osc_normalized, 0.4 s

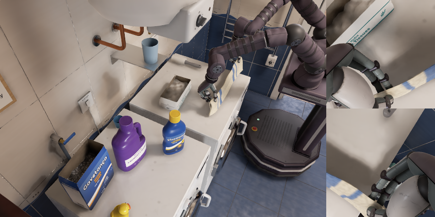R 490 198 941, -50 0 -86, 86 0 -50, 3, tips 15 21 139, 23 39 139, 5 39 138, -9 36 58, -23 35 52. L 488 606 941, -47 0 -88, -88 1 47, 3, tips 15 -27 140, 23 -44 141, 6 -46 140, -9 -36 58, -23 -35 52. Camera 244 1578 1899, 34 -59 -73, -87 -50 0

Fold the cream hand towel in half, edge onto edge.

[-0.225, 0.002, 0.213, -0.007, 0.010, -0.016, 1.00, 0.000, 0.000, 0.000, 0.000, 0.000, 0.000, 0.000, 0.000, 0.000, 0.000, 0.000, 0.000, 0.000, 0.000, 0.000, -0.213, 0.017, 0.213, -0.006, 0.042, 0.000, 1.00, 0.000, 0.000, 0.000, 0.000, 0.000, 0.000, 0.000, 0.000, 0.000, 0.000, 0.000, 0.000, 0.000, 0.000, 0.000]
